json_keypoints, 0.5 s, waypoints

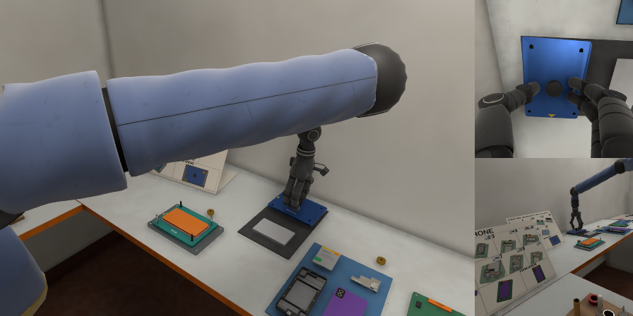R 877 -462 50, -1 0 -100, -97 25 0, 52, tips 0 -38 176, 15 36 178, -15 36 178. Base. Camera -61 -608 695, 82 34 -47, 40 -91 4
{"arm": {"points": [877.7, -460.9, 170.2, 911.8, -470.6, 50.0, 842.1, -452.5, 50.3], "thumb": [0.0, -38.3, 176.4], "index": [15.2, 36.2, 177.9], "middle": [-15.2, 36.2, 178.0]}, "base": [0.0, 0.0, 0.000]}

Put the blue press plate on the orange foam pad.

{"arm": {"points": [877.5, -461.0, 170.0, 906.5, -469.3, 49.9, 847.5, -454.0, 50.1], "thumb": [0.0, -31.8, 176.4], "index": [15.2, 29.9, 177.9], "middle": [-15.2, 29.9, 178.0]}, "base": [-0.1, 0.0, 0.000]}
